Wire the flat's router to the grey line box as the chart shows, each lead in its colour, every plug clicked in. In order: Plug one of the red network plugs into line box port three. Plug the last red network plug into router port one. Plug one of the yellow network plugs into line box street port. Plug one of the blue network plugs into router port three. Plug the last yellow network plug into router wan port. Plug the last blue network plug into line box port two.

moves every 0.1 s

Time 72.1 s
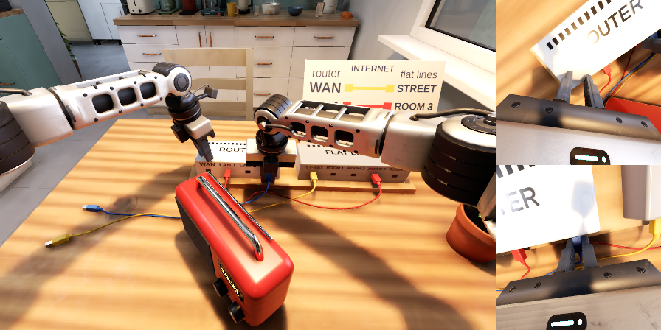C541 R513609359501598520600500496014e564543300 L472598369519598510564496423022e420540305

R500499501
R500499503
R500499505
R500499507
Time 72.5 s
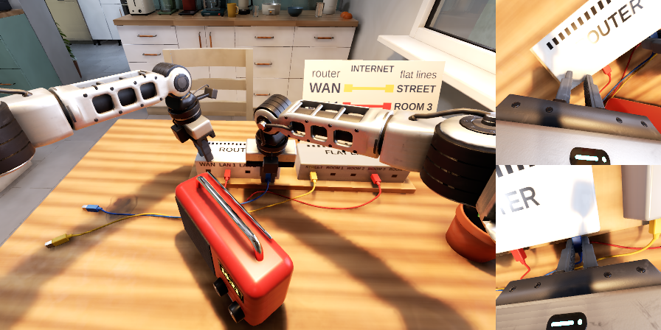C541 R513609359501598519600499496014e564543300 L472598369519598511564496423022e420540305

R501499508
R501499509
R501499510
hold
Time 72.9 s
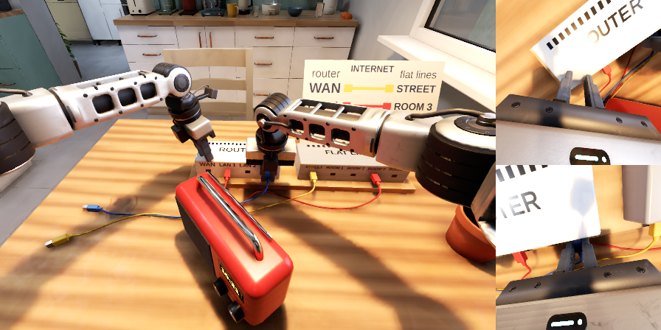C541 R513609361501598519600500496014e562543300 L472598369519598511564496423022e420540305

hold
R501499505
R500499502
R500499501
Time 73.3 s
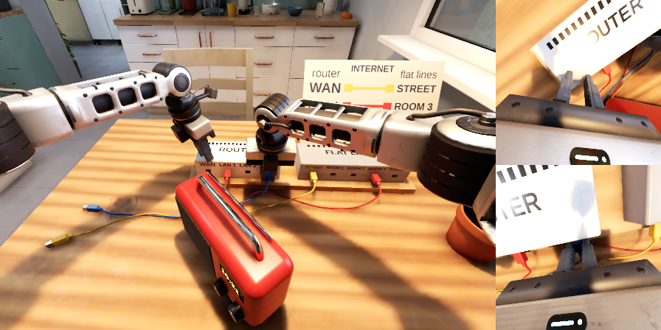C541 R513609361501598520600500496014e563543300 L472598369519598511564496423022e420540305

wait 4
R500499502
hold
hold
R500499501501500500513 L500505499
R500497501 L500497499498500499510
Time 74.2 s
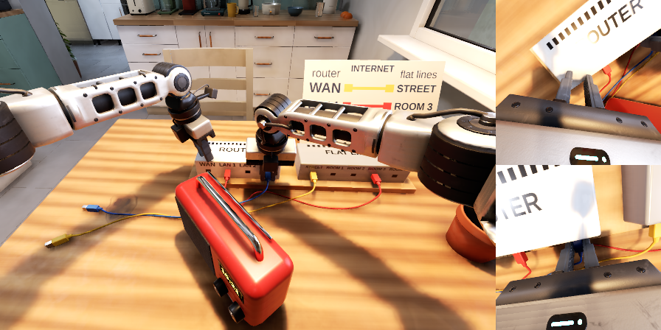C541 R513609361501598521600500496027e563542300 L472598369519598510564496423022e420540305

R499488497500501500500 L498484498498497499500e497488500
R496476493499502502507 L493473496498492499500
R486467489496506508500 L482481488496480499500
R475464488493511514500 L472498482493469499500
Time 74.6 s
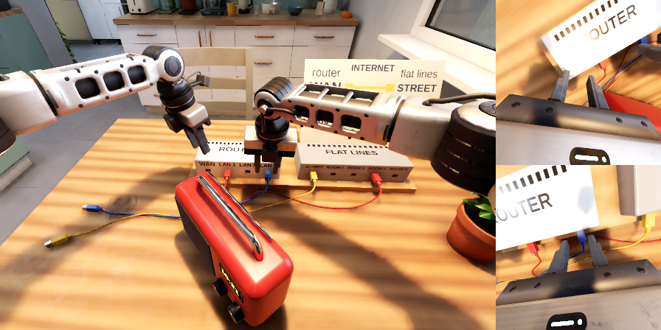C541 R510599358496598519600505492034e565538299 L469590366519598509575492434032e416535303

R468463486491514517500 L466507479492464500500
R465461485489516519500 L466508478492462500500
R463461485487516520500 L466508478492462500500
R461461485485516520500 L466509478492462500500e474499482
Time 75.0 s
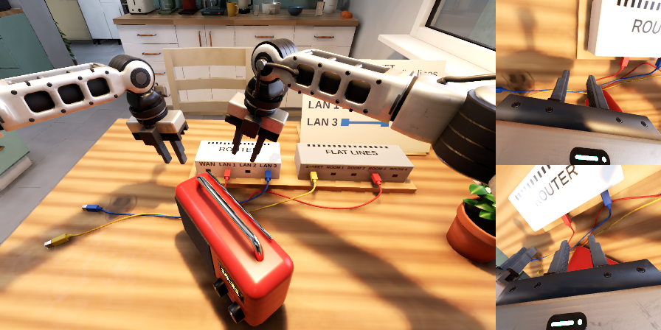C541 R496582352472596507590528467034e564534300 L454593357514599507598487486032e402536295

R459463484484516519500 L466509478493462500500e475498481
R458465483483516518500 L466507479494462500500e474499477
R456468481481514517500 L466508478494462500500e476500477
R455471481480513516500 L467509478494462501500
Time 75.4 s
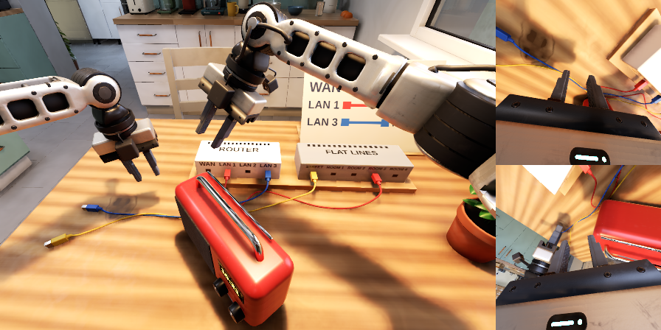C541 R477566344447584492569537438034e558534300 L439597347511599505589488543032e391536286

R455476482481512515500 L467509478495462501500
R459479484482511513500 L466508479495461501500
R468484487486508510500 L466508479496461502500
R478489491490505507500 L466508479496462502500
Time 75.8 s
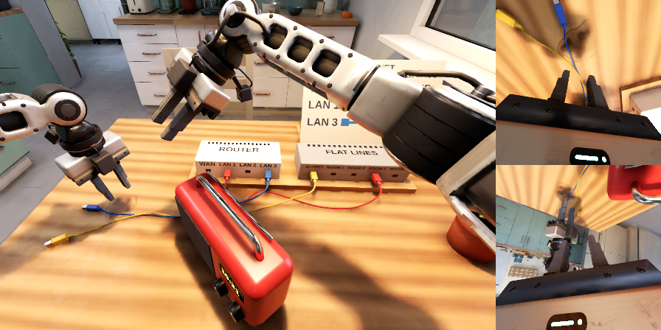C541 R460556337430569481551530419034e550535300 L424601337506600503550494586032e383536275

R488494495494502504500 L466508478496462502500
R496498498498501501500 L466508478497462502500
R500500500 L467508479497462502500
L467508479498462502500
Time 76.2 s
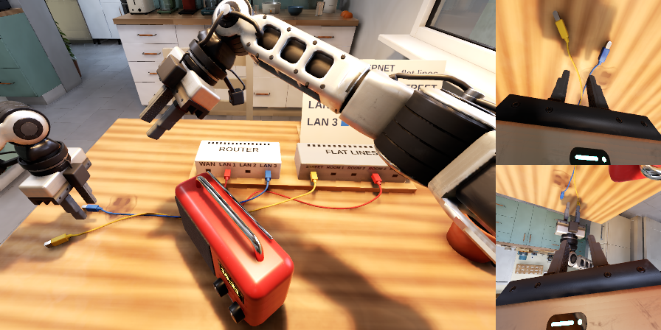C541 R457555335428566479548527417034e548536300 L409604328502600501494499600032e377537263

L469507480498464502500
L473507482499469502500
L479505487499476502500
L485503491499483502500
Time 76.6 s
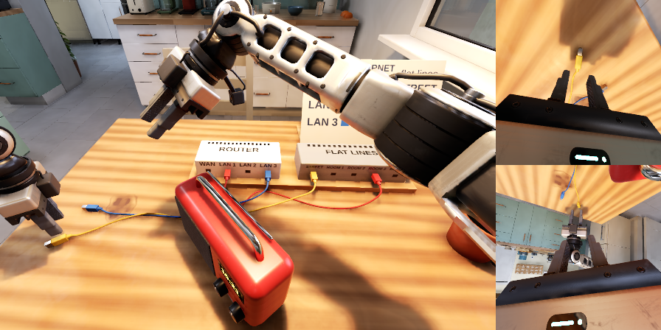C541 R457555335428566479548527417034e548536300 L398607320499600500450500586032e374536254

L493502495
L498501498500498500500
hold
hold
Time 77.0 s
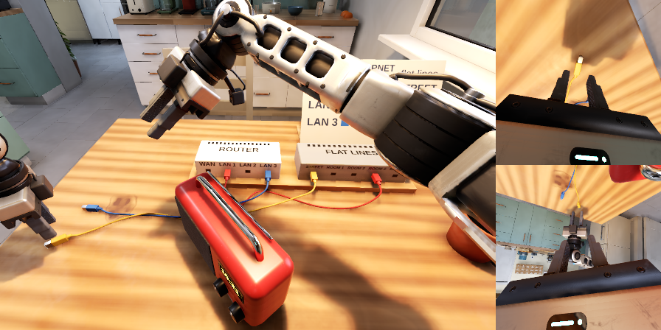C541 R457555335428566479548527417034e548536300 L396607318499600499443500582032e373536252

hold
hold
R500501499
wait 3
L500508500
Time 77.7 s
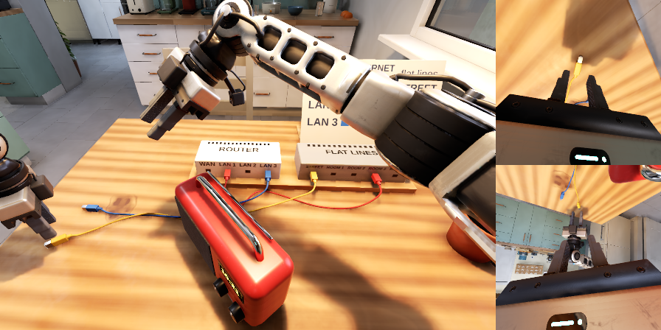C541 R457555335428566479548527417034e549536300 L396607319499600499443500582032e373536253

L500515500500501500500
L500518500
L500518500500501500500
L500517499
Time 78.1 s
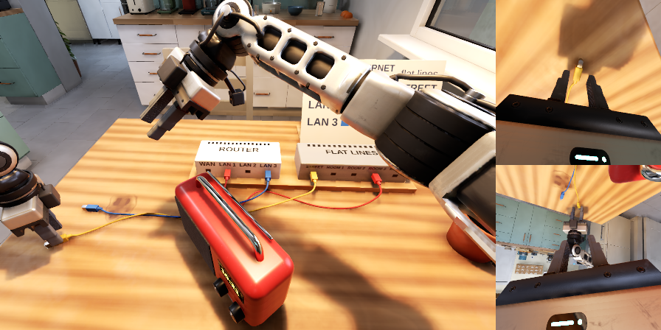C541 R457555335428566479548527417034e549536300 L396615319499600499444500583032e374538254

L500514499
L500507500
L500502500501500500468
hold
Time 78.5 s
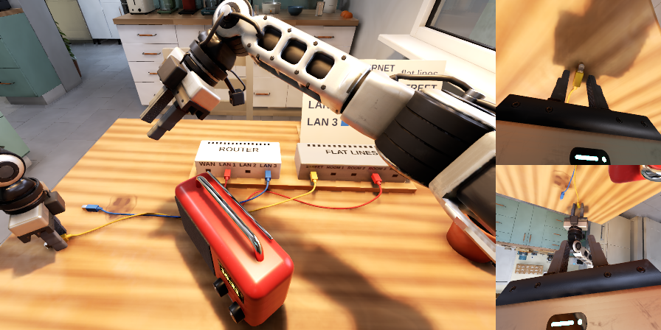C541 R457555335428566479548527417034e549536300 L396618318499600499445500583026e374538255

hold
hold
R500501500500500500494 L500497500500501500500
R498502499 L501486500500502499500
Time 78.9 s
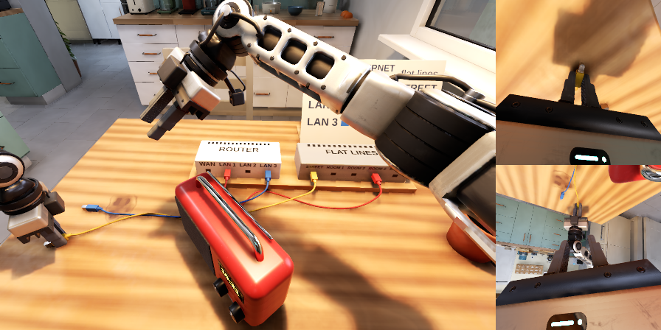C541 R457555335428566479548527417034e549536300 L396618318499600500445500584012e374538255

R497503499 L503475501501506499500
L508475502503518497500
R499501500 L513480504505530496500
L516485505507536496500
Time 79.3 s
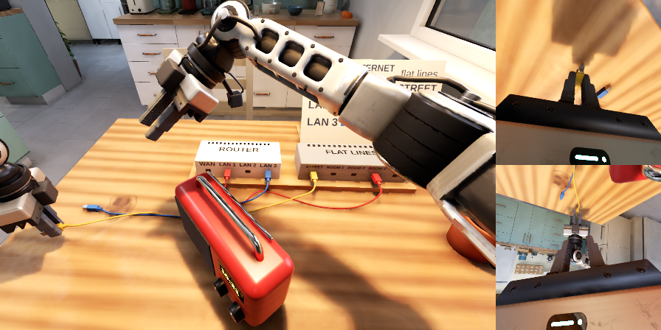C541 R456556335428566479548527417028e548536300 L398609319502600503462498593012e373536251

L517486505509537496500
L517486505510538497500
L517486505511538498500
L517487505511537499500
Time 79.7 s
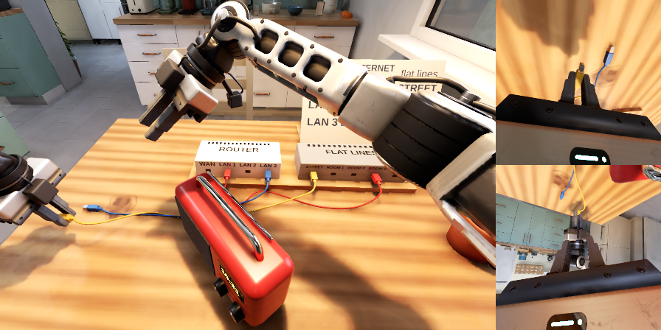C541 R456556335428566479548527417028e548536300 L407602322513598515525483595012e372535248

L516486505512537500500
L517486505514537501500
L516486504515536502500
L516486504515536503500
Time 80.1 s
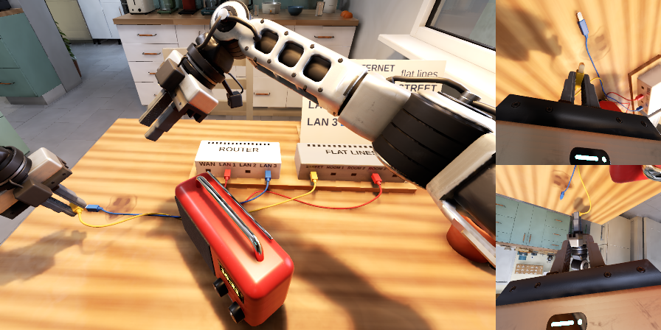C541 R456556335428566479548527417028e548536300 L414596324522594525571467563012e372535245

L517485505516536503500
L517486505517535504500
L516486505518534506500
L516485505519534507500
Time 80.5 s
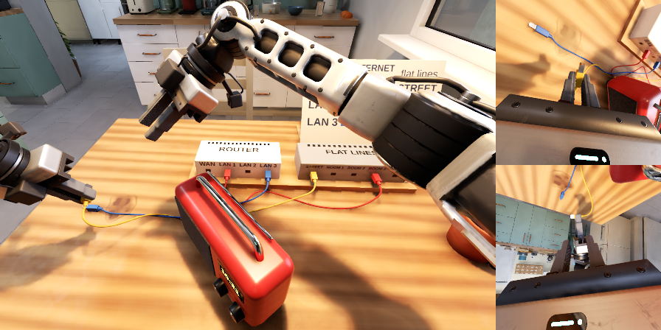C541 R456556335428566479548527417028e548536300 L421589326531589534593464509012e372534243

L518484505519533507500
L519483505520532508500
L521481505521532509500
L524478506522531510500
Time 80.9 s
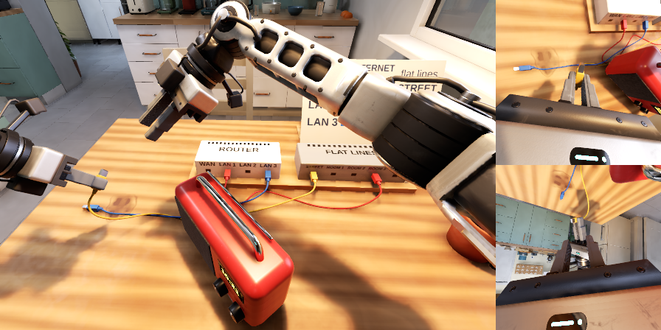C541 R456556335428566479548527417028e548536300 L429582328539582542587482454012e371534243

L527475507523530510500
L528474507522528510500
L527475507521524510500
L523479506517519508500
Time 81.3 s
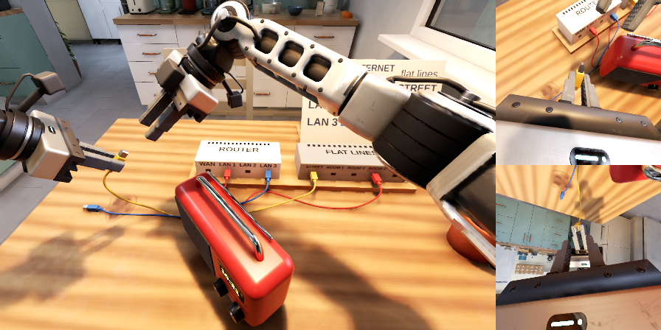C541 R456556335428566479548527417028e548536300 L441571331547573550560515422012e372534246

L517485504512513506500
L509492502506507503500
hold
hold
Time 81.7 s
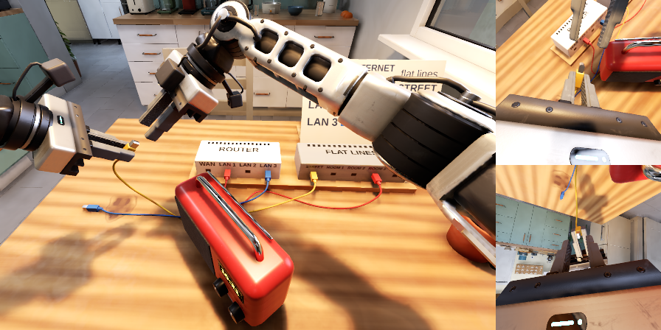C541 R456556335428566479548527417028e548536300 L446566332549570552549527417012e373534249

L499500500500500500500
hold
hold
R492507498
R484514496499500500500
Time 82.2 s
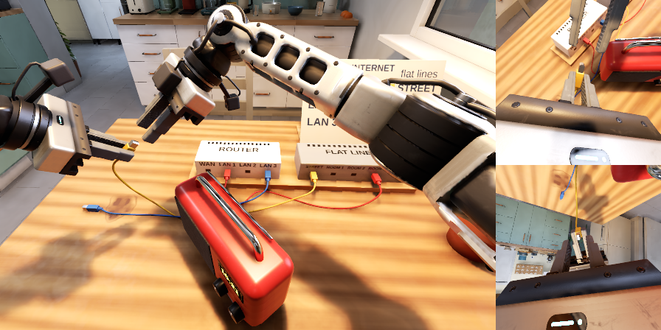C541 R453558334428566479548527417028e547537299 L446566332549570552549527417012e372534249

R482515495
R486512496
R493507498
R498503500500500500472
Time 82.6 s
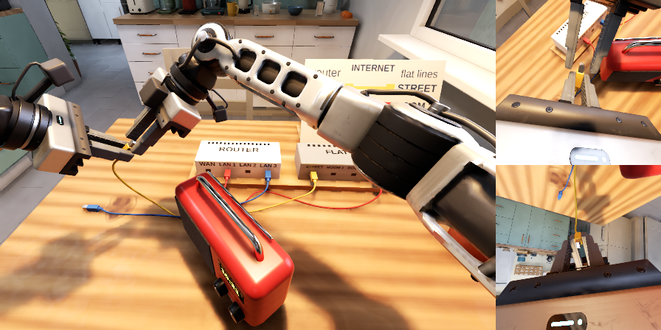C541 R448562333428566479548526417028e543539299 L446567332549570552549527417012e372534249

hold
hold
hold
L500500499500500500522
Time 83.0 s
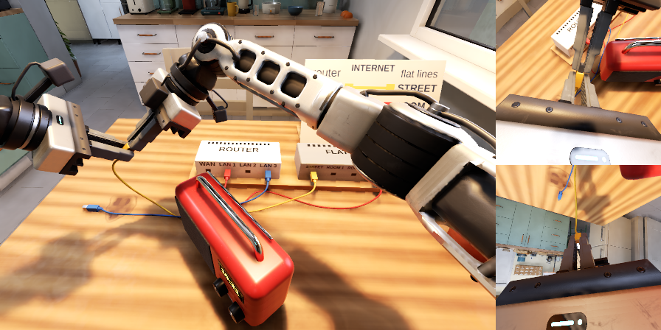C541 R448563333428566479549526417007e542539299 L446566332549570552549527417015e372534249

hold
L500500500
hold
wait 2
R500500500498502500500
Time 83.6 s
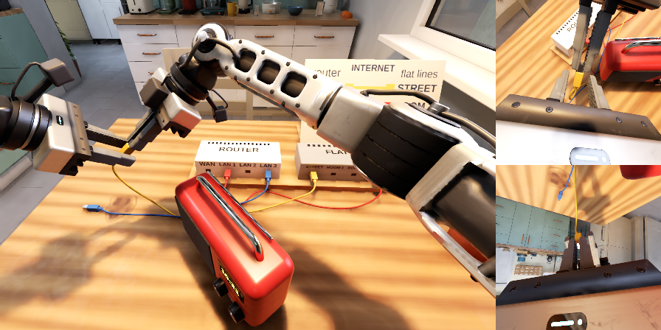C541 R448562333428566479548526417007e542539299 L446567332549570552549527417034e372534249

R500500500486513496500 L500501500499499502500
R500500500473524492500 L499502500497499505500
R500500500466531490500 L498501500496499506500
R500500500463534490500 L498501500496498506500
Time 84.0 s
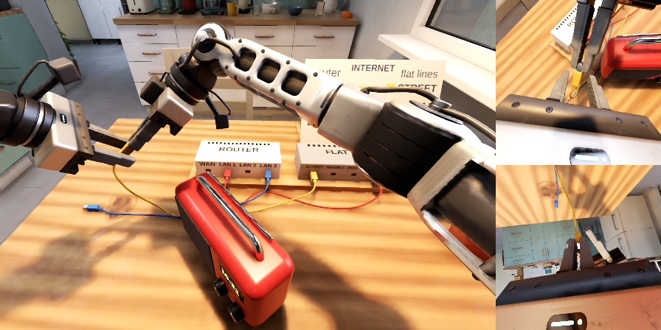C541 R448562333428566479527498404007e543538299 L445567332545574550548527417034e373534252

R500500500461535489500 L498501499497498505500
R500500500461535489500 L499501499497498505500
R500500500461535489500 L498501500497498504500
R500500500464533490500 L499500500498499503500
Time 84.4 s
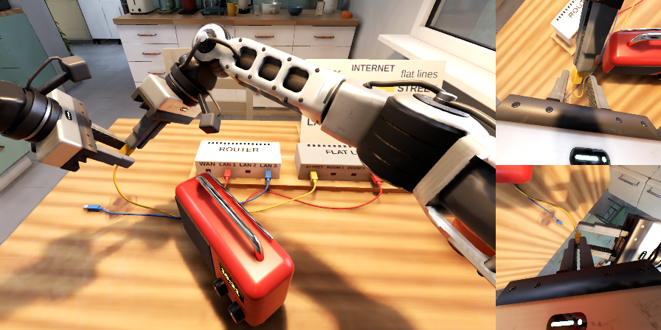C541 R449563333428566479466439428007e543536299 L445567332537580547549526417034e374534255

R500500500477521493500 L500500500499500502500
L500500500
hold
hold
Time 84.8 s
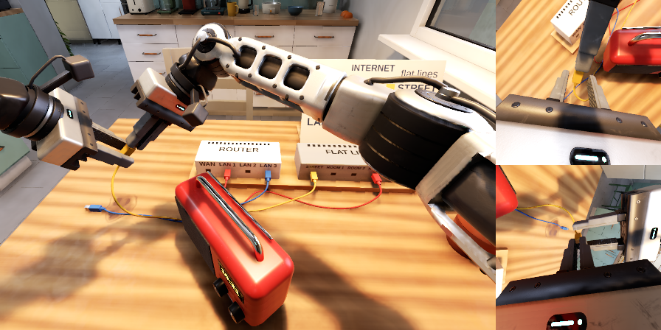C541 R449563333428566479451429449007e544535299 L444567332536581546548526417034e374534256

L500500500500500500466
R500500500500500500515 L499500501
hold
hold
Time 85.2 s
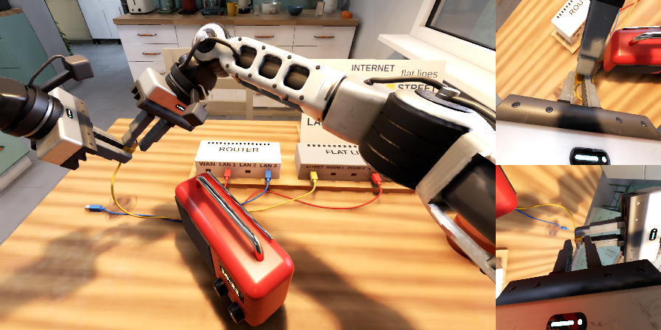C541 R449563333428566479451430449022e543535299 L444567332536581546548527417014e374534256

hold
R502498500
R513491505501500500500
R526487511503500499500 L501502501499499500500
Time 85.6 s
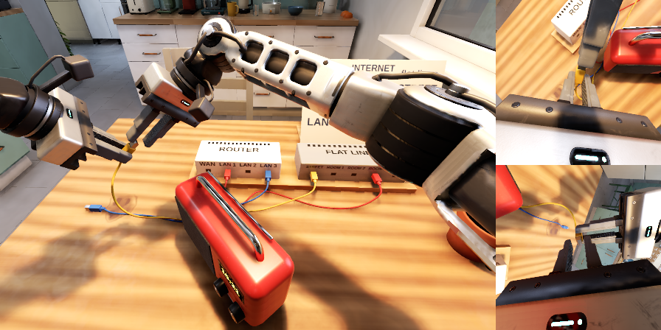C541 R452560335428566480450430448022e545535299 L444567332536581546548526417014e374534256

R534499521510499496500 L506509508493494500500
R537514529516497494500 L510517515485487499500
R538524533518496492500 L513524521480481499500
R537526533518496491500 L516528524477478501500
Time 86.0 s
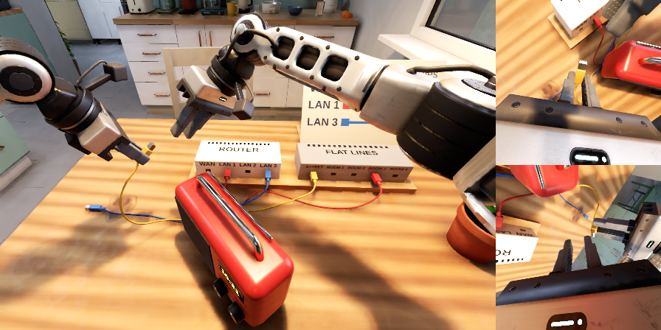C541 R466565345434575491448446434022e554533300 L448574338530589535563510423014e380536270

R537526532518496491500 L517529525476476502500
R537526533518496490500 L517529526477475504500
R537525533518495489500 L517528526479474506500e545503544
R537524533518495489500 L517527524480474507500e549502540
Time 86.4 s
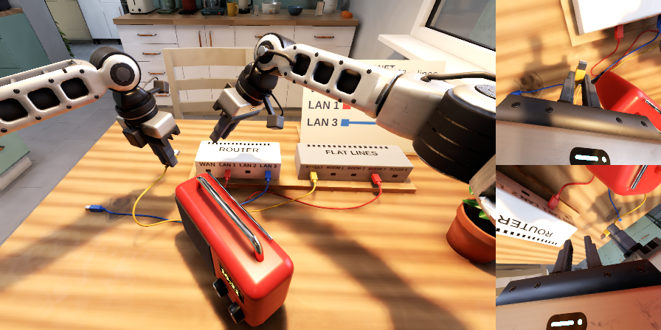C541 R485578362447584512447478418022e559535300 L456589351514599507590490457014e398539291

R538525533517495488500 L521522519482476508500e551502534
R537525532516495488500 L526518512485478509500
R533524528514495489500 L529513505488481509500
R528525523511496490500 L529513499491485508500
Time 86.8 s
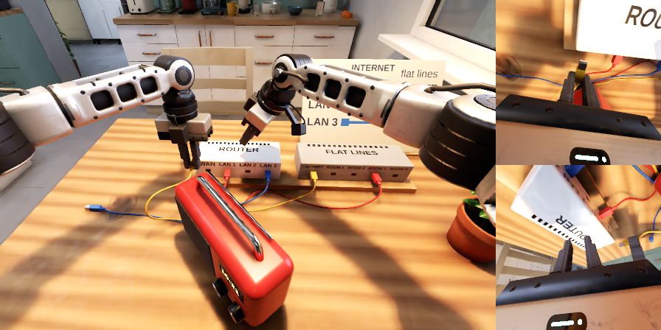C541 R498587374459587526452504412022e562537300 L466595355503599489599495486014e420540304

R516524514506498494500 L521519498494490505500
R505523505 L511525498497494503500
R500519501501500499500 L504526499
R500513500 L502521500500500500500
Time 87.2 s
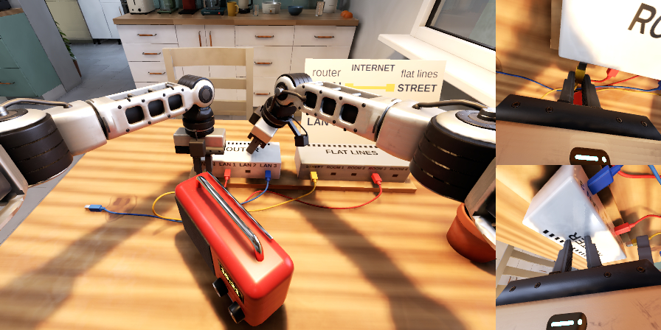C541 R502597378463588531455512412022e560541300 L472606354499599483600500497014e429545307

R500508499 L500512501
hold
hold
L500500500
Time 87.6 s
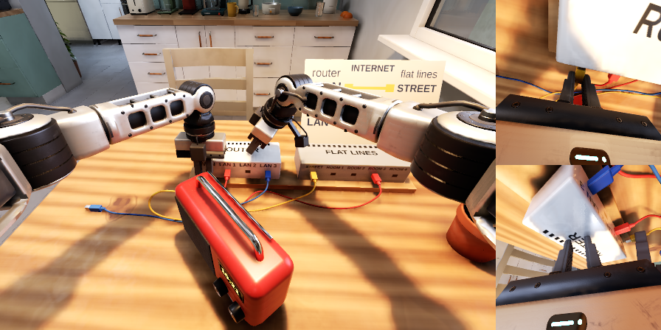C541 R502597378463588531454512412021e561542300 L472608355499599483600500496014e430546307

hold
hold
hold
hold
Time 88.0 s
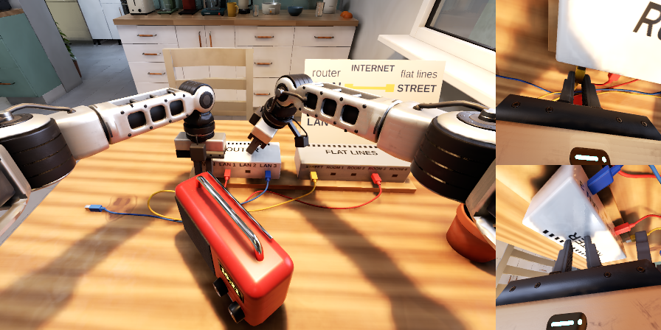C541 R502597378463588531454512412021e561542300 L472608355499599483600500496014e430546307

hold
hold
hold
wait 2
R500509500 L500501502
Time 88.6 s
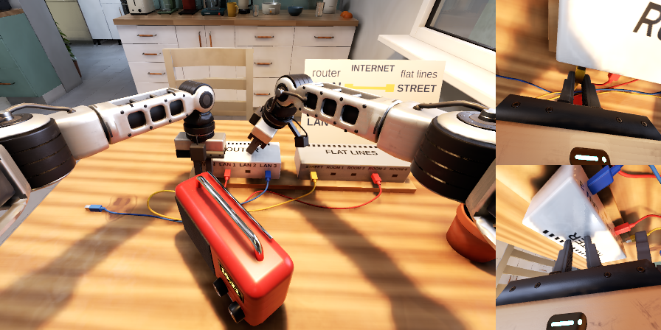C541 R502597378463588531454512412022e561542300 L472608355499599483600500496014e430546307

R500510500 L500500504
R500511500 L501500505
L501500506
L500501506
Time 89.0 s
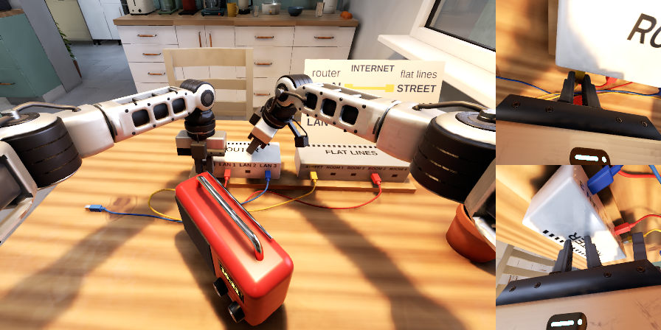C541 R502597378463587531454512412022e561542300 L473608357499599483600500496014e432546307

L500501507
L500501507
L500501507
L500501508
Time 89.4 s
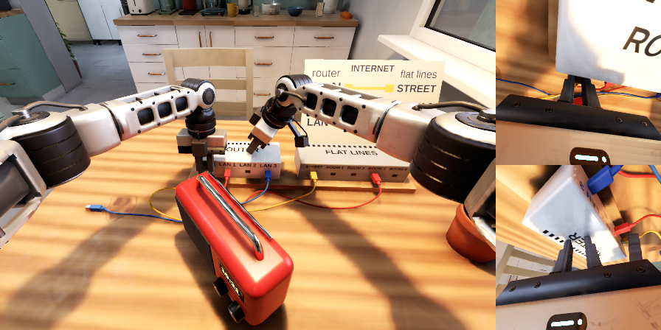C541 R502597378463587531454512412021e561542300 L473608359499598482600500496014e435546308

L500501509
L500501509
L500501510
L500501510
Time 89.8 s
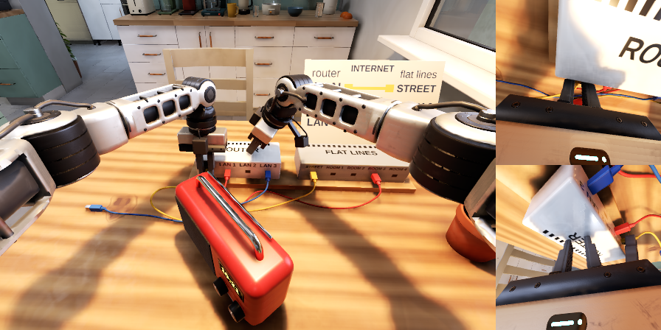C541 R502597378463587531454512412021e561542300 L473608360499598481600500496014e438546308

hold
hold
L500501504
L500501502
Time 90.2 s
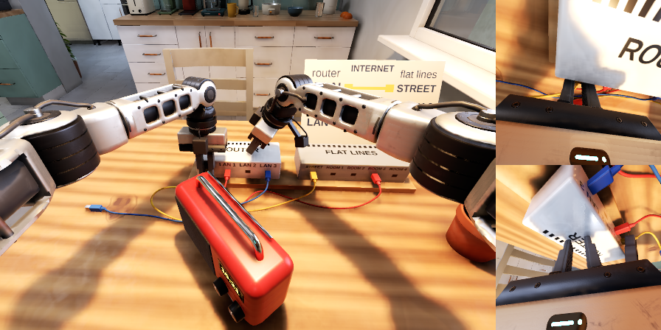C541 R502597378463587531454512412022e561542300 L473608360499598482600500496014e438546308

hold
hold
R500505500 L500501501500500500513
R500497500500500499512 L500499500
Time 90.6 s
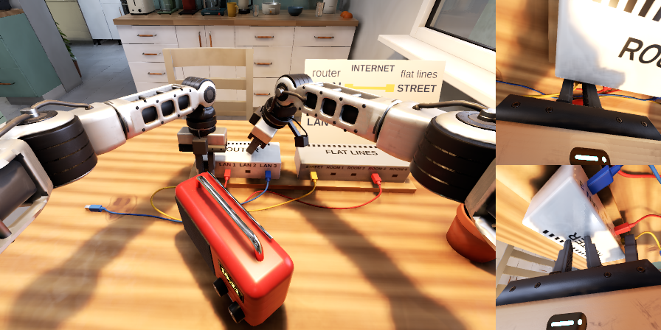C541 R503596377463588531454512412024e561542300 L473608360499598482600500496027e437546308

R499484499500498499500 L498488500500499500500
R494471496502494499500 L494478498501497500500e486486500
R484469489506483499500 L479483494501493501500
R473476481510471498500 L464495491501488502500
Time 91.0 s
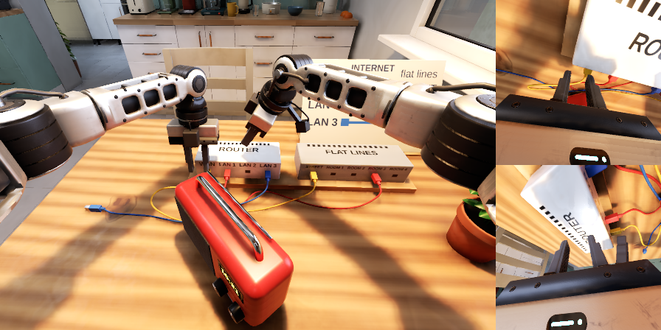C541 R498586374459587529472518406034e562537300 L466601358499599484600501504027e430542307

R468481478513465498500 L455502489502484502500
R467482477514464498500 L452504488502482503500
R468483476515464499500 L451505488502478503500
R467483476517465500500 L452505488502475503500
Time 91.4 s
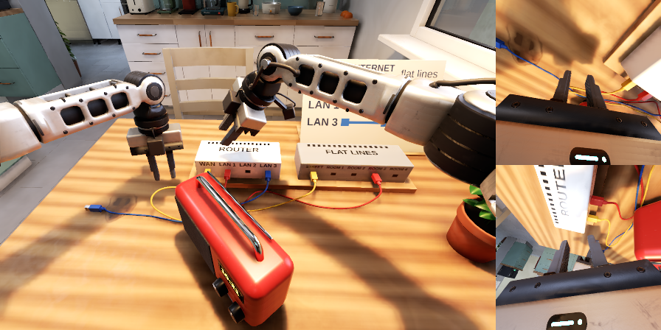C541 R484578363447582522524539411034e563536300 L445603353500599487594505534027e410543300

R468483477518466500500 L451505487503471504500e462498476
R468483477519466501500 L451505488504468504500e464496474
R467483476519466502500 L451504489504466503500
R468483476520467502500 L452505489504465503500
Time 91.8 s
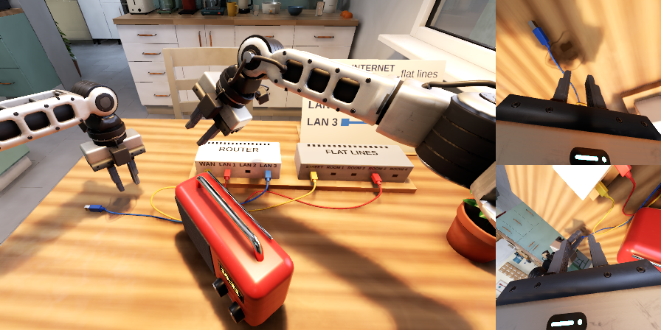C541 R469570353436575515560561449034e561537300 L424605348499600493566506575027e395542288

R469483478521469502500 L452505489504464502500
R471484479521471503500 L453505488504465502500
R475487482518476503500 L457504490503469501500
R481490486514482503500 L464503491503473501500
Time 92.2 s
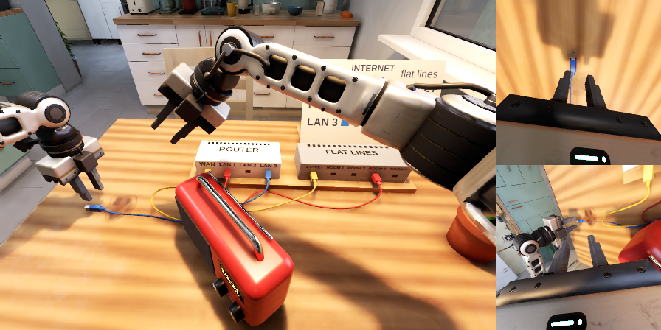C541 R458564344428569509569572495034e557538300 L404607343500600498521502598027e384542276

R487493490510488503500 L474502494502480501500
R491495494507492502500 L482502496501487500500
R496497497 L491501498501494500500
R499499499501499500500
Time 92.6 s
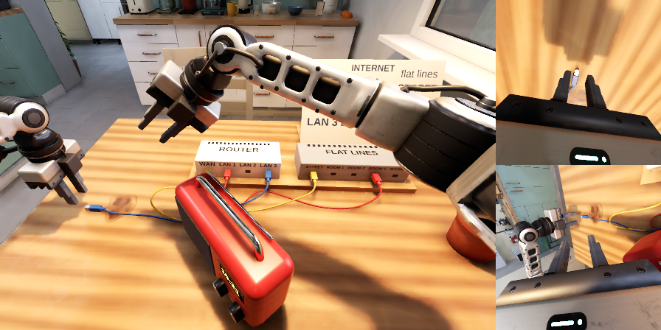C541 R454562342426567507567574508034e555538300 L398607341499600500504500600027e381542272

L500500500500500500500
hold
L500502500
L500508500
